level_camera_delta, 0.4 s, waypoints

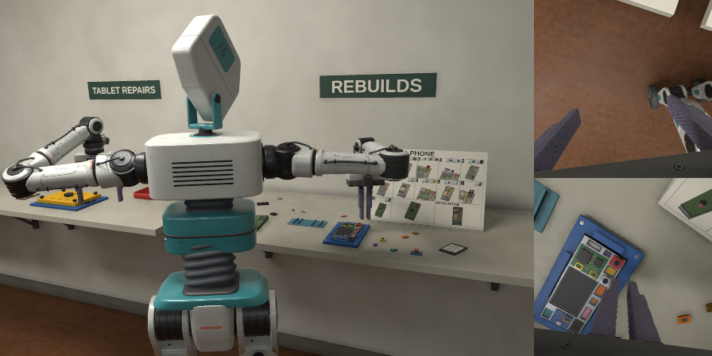R 341 551 1599, 0 100 0, 100 0 0, 13. L -605 437 1551, 0 100 0, 100 0 2, 128. Base. Camera 616, -1 24 97, 100 4 0

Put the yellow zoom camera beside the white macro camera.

R542520417500535500519 L500500500 B500500500
